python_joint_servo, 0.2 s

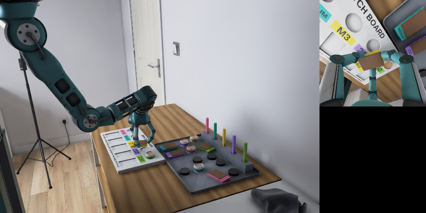R joints -13 19 85 41 -107 92, 452 156 69, 1 -1 -100, 38 -92 2, 49, tips 0 -33 152, 28 16 152, -29 17 152. Torso joints 747. Base. Camera 170 -941 618, 31 89 -32, 94 -34 -6
arm.servo_j([-0.232, 0.334, 1.486, 0.708, -1.860, 1.604])
arm.gripper.move(0.049)
arm.move_thumb(0.000, -0.033, 0.152)
arm.move_index(0.028, 0.016, 0.152)
arm.move_middle(-0.029, 0.017, 0.152)
torso.move(0.747)
base.move(0.000, 0.000, 0.000)

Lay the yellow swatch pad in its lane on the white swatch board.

arm.servo_j([-0.359, 0.309, 1.513, 0.722, -1.890, 1.582])
arm.gripper.move(0.034)
arm.move_thumb(0.000, -0.020, 0.147)
arm.move_index(0.014, 0.008, 0.147)
arm.move_middle(-0.012, 0.006, 0.146)
